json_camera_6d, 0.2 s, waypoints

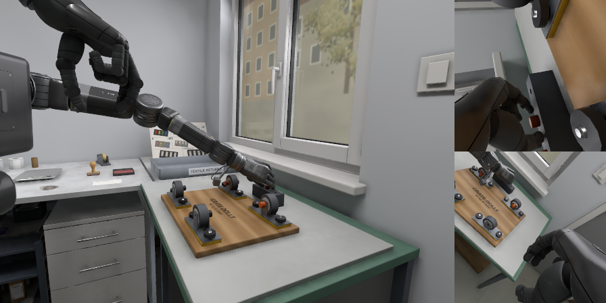R -188 -72 358, -2 99 15, 81 -8 58, 37, tips 15 21 124, 24 72 125, 6 73 125, -10 40 66, -22 39 59. L 150 130 908, 52 53 67, -74 -11 66, 18, tips 14 -24 124, 15 -70 125, 6 -43 74, -10 -40 66, -21 -39 60. Base. Camera 335, 2 -99 -15
{"right": {"position": [-0.188, -0.072, 0.358], "rotation": [-0.583, -0.135, 0.802, 0.813, -0.076, 0.578], "gripper": 0.037, "thumb": [0.015, 0.021, 0.124], "index": [0.024, 0.072, 0.125], "middle": [0.006, 0.073, 0.125], "ring": [-0.010, 0.040, 0.066], "little": [-0.022, 0.039, 0.059]}, "left": {"position": [0.150, 0.130, 0.908], "rotation": [-0.424, 0.842, -0.334, -0.743, -0.113, 0.659], "gripper": 0.018, "thumb": [0.014, -0.024, 0.124], "index": [0.015, -0.070, 0.125], "middle": [0.006, -0.043, 0.074], "ring": [-0.010, -0.040, 0.066], "little": [-0.021, -0.039, 0.060]}, "base": [0.000, 0.000, 0.000]}

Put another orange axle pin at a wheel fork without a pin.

{"right": {"position": [-0.188, -0.072, 0.358], "rotation": [-0.583, -0.134, 0.802, 0.813, -0.077, 0.578], "gripper": 0.037, "thumb": [0.014, 0.021, 0.124], "index": [0.024, 0.072, 0.126], "middle": [0.006, 0.072, 0.125], "ring": [-0.010, 0.040, 0.066], "little": [-0.021, 0.039, 0.059]}, "left": {"position": [0.150, 0.130, 0.907], "rotation": [-0.425, 0.841, -0.335, -0.743, -0.113, 0.659], "gripper": 0.017, "thumb": [0.015, -0.024, 0.124], "index": [0.015, -0.069, 0.125], "middle": [0.006, -0.044, 0.074], "ring": [-0.011, -0.040, 0.066], "little": [-0.021, -0.040, 0.060]}, "base": [0.000, 0.000, 0.000]}
